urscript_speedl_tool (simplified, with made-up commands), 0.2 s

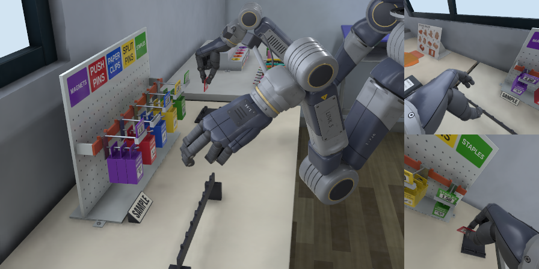R -1 413 1366, -11 99 -1, -92 -10 39, 0, tips 15 38 124, 17 51 125, 7 44 64, -10 42 57, -22 41 51. L -5 356 739, -36 82 44, 78 0 63, 59, tips 15 -10 124, 24 -84 125, 6 -84 126, -10 -40 66, -22 -39 59. Base. Camera 1388, -1 40 92, 100 3 0

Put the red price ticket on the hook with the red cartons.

right: speedl(in_tool([0.187, -0.063, -0.137, -0.01, 0.09, 0.01]), a=5)
right: rq_move(255)
right: set_thumb([0.000, 0.000, 0.000])
right: set_index([0.000, 0.000, 0.000])
right: set_middle([0.000, 0.000, 0.000])
right: set_ring([0.000, 0.000, 0.000])
right: set_little([0.000, 0.000, 0.000])
left: speedl(in_tool([0.000, 0.000, 0.000, 0.00, 0.00, 0.00]), a=5)
left: rq_move(99)
left: set_thumb([0.000, 0.000, 0.000])
left: set_index([0.000, 0.000, 0.000])
left: set_middle([0.000, 0.000, 0.000])
left: set_ring([0.000, 0.000, 0.000])
left: set_little([0.000, 0.000, 0.000])
set_base([0.000, 0.000, 0.00])
